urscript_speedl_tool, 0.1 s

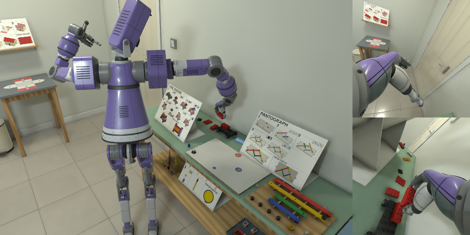R 311 853 1577, 17 97 15, -46 -6 89, 58, tips 15 9 124, 24 82 125, 6 82 125, -10 42 56. L -574 399 1805, 59 65 48, 66 -6 -75, 96, tips 15 12 123, 21 -106 124, 4 -106 125, -13 -107 122. Base. Camera 981, 0 48 87, 100 1 0

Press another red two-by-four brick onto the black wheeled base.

speedl(in_tool([0.039, -0.063, 0.143, 0.07, 0.07, -0.33]), a=5) # right
rq_move(141) # right
set_thumb([0.000, 0.000, 0.000]) # right
set_index([0.000, 0.000, 0.000]) # right
set_middle([0.000, 0.000, 0.000]) # right
set_ring([0.000, 0.000, 0.000]) # right
speedl(in_tool([0.000, 0.000, 0.000, 0.00, 0.00, 0.00]), a=5) # left
rq_move(0) # left
set_thumb([0.000, 0.000, 0.000]) # left
set_index([0.000, 0.000, 0.000]) # left
set_middle([0.000, 0.000, 0.000]) # left
set_ring([0.000, 0.000, 0.000]) # left
set_base([0.000, 0.000, 0.00])
